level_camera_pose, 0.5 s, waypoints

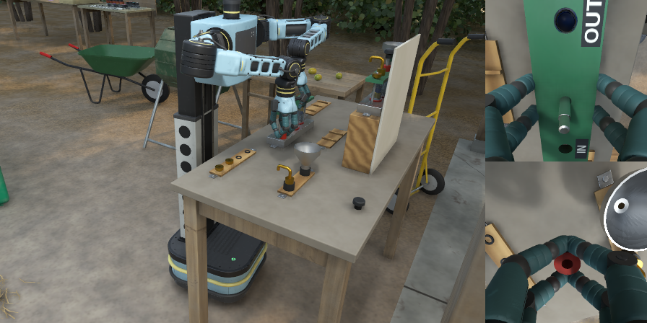R 148 505 1204, 1 100 0, 56 0 -83, 0, tips 19 -2 130, 19 5 130, -19 5 130, -19 -2 130. L 224 502 1518, 0 100 -1, -84 1 54, 50, tips 19 33 130, 19 -34 131, -19 -34 131, -19 33 131. Base. Camera 1481, 1 46 89, 100 -3 0
R537626551501600500556500417000t500500500i500500500m500500500r500500500 L556625629500600499416501554050t500500500i500500500m500500500r500500500 B500500500

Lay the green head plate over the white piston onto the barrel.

Rt500507496i500489495m500490495r500510494 L556628629500600499416501554036t500458481i499560458m499560457r499442460 B500499500
